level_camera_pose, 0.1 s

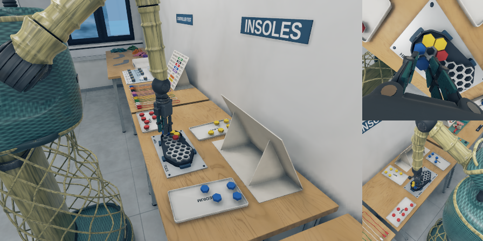R -107 547 939, -1 100 0, 74 0 -67, 29. Base. Camera 641, -2 47 88, 100 4 0
R473637485499600500574500433029 B500500500

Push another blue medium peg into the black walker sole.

R473639485499600500575500434018
